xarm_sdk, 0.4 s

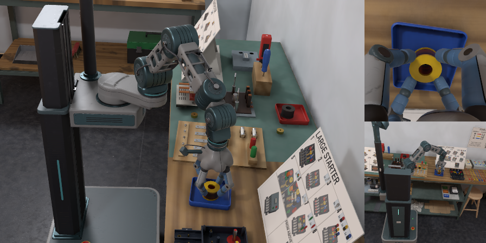R 401 -478 45, 0 1 -100, 72 70 0, 49, tips 0 -34 158, 35 0 158, 0 34 158, -36 0 158. Base. Camera 216 -1570 1017, 6 83 -55, 100 -3 6
arm.set_servo_cartesian([401.4, -477.7, 45.1, 179.8, -0.4, 134.2])
arm.set_gripper_position(260)
arm.move_thumb(0.0, -33.7, 158.4)
arm.move_index(35.1, 0.0, 157.8)
arm.move_middle(0.0, 34.5, 158.1)
arm.move_ring(-35.6, 0.0, 157.8)
base.move(0.0, 0.0, 0.0)

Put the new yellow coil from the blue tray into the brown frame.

arm.set_servo_cartesian([401.7, -477.7, 45.0, 179.8, -0.4, 134.2])
arm.set_gripper_position(168)
arm.move_thumb(0.0, -21.1, 154.0)
arm.move_index(18.4, 0.0, 151.9)
arm.move_middle(0.0, 17.6, 152.2)
arm.move_ring(-19.3, 0.0, 152.8)
base.move(0.1, 0.0, 0.0)
